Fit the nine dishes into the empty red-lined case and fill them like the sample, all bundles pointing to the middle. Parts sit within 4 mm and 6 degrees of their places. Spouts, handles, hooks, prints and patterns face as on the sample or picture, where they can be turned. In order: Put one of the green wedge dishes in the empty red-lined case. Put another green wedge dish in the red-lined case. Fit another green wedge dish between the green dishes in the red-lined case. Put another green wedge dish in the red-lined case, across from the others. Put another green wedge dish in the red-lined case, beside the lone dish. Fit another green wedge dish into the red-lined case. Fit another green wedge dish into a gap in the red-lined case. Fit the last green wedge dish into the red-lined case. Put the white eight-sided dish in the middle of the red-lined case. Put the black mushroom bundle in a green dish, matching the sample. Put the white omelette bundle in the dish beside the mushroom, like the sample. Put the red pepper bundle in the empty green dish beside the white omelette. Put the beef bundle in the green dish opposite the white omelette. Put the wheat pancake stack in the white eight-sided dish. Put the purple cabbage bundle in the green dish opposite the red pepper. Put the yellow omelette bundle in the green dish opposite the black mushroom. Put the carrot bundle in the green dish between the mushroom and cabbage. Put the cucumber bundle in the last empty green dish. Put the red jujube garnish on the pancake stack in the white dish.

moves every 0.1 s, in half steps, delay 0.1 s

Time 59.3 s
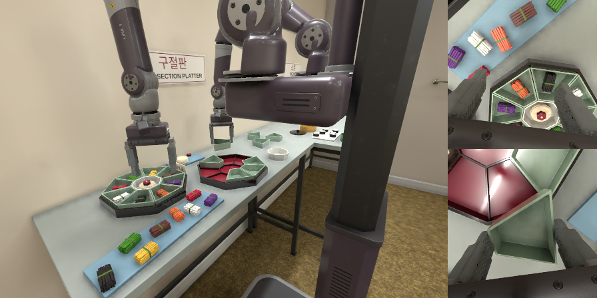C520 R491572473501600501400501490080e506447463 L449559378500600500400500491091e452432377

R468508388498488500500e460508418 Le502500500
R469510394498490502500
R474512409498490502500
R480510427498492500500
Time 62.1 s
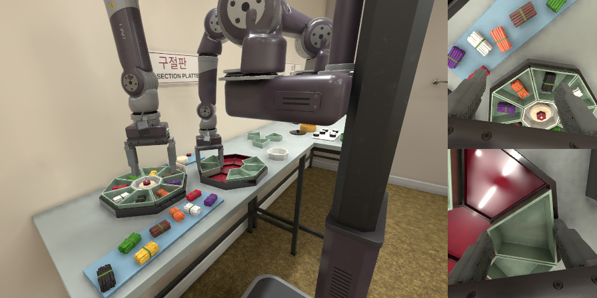C520 R481586441500600500402500478080e496460440 L449559378500600500400500491091e453432377

R504500499500500500511
hold
R502496500
R502486502
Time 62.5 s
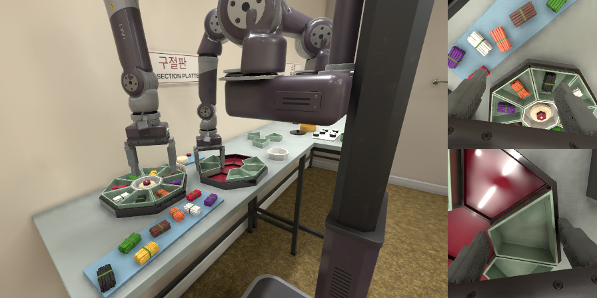C520 R481586441500600500402500478091e496460440 L449560378500600500400500491091e453432377

R505476505
R514470522500502500500
R525468544500504500500
R536472572500508500500
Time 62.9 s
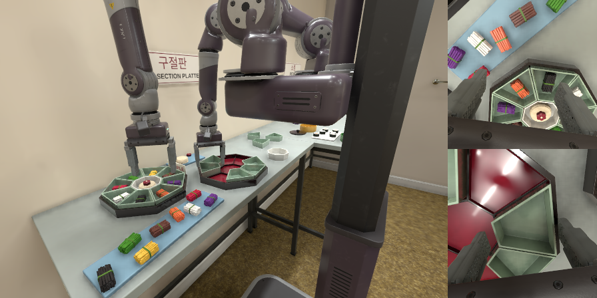C520 R483581444500600500402500479091e498454444 L449560378500600500400500491091e453432377

R547478595500508500500
R556488607500510500500
R558494611500510500500
R559498613500510500500
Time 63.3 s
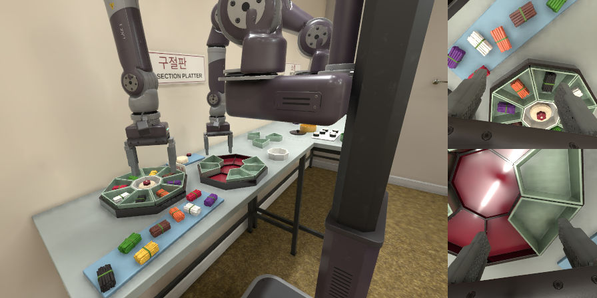C520 R493577465500600500401500486091e505451463 L449560378500600500400500491091e453432377

R559498613500510500500
R559500613502510500500
R559500613502510500500
R559498615500510500500
